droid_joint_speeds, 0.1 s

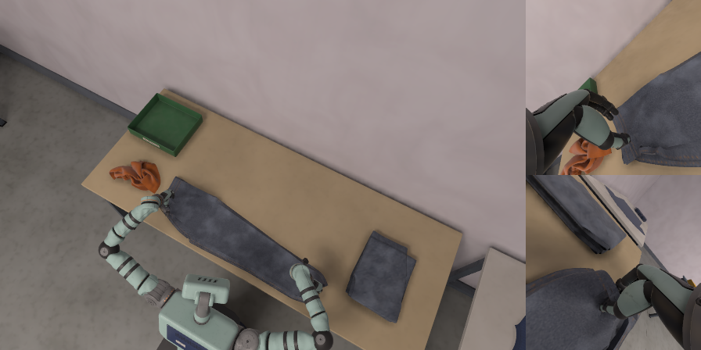R joints 118 90 -90 117 -156 145 -101, 501 -380 889, 0 0 -100, -1 -100 0, 3, tips 13 26 105, 18 41 105, 2 41 107. L joints 2 103 47 104 119 -99 62, 509 446 1002, 0 0 -100, -99 -17 0, 36, tips 13 -15 105, 17 -64 105, 3 -64 105. Torso joints 93. Base. Camera 102 -274 2741, 39 20 -90, 48 -88 2

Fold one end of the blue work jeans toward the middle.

[0.56, -0.07, -0.56, 0.03, 0.14, -0.05, 0.13, 1.00, 0.000, 0.000, 0.000, 0.000, 0.000, 0.000, 0.000, 0.000, 0.000, 0.00, -0.01, -0.01, 0.00, -0.01, 0.01, -0.01, 0.56, 0.000, 0.000, 0.000, 0.000, 0.000, 0.000, 0.000, 0.000, 0.000, 0.002, 0.000, 0.000, 0.00]
